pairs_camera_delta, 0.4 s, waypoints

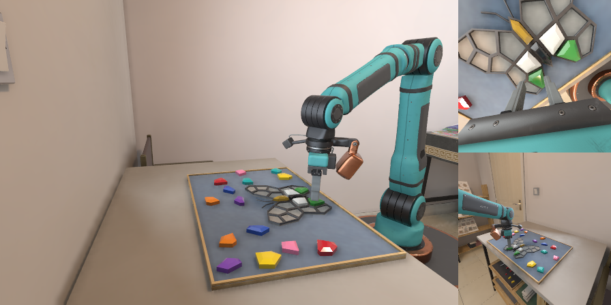R 239 112 765, 0 97 26, 31 -24 92, 38. Camera 355, 0 -97 -26

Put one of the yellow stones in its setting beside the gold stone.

position x=-80 y=+22 z=-121 rotation rx=+0.4 ry=+8.2 rz=+1.9 grip=+25
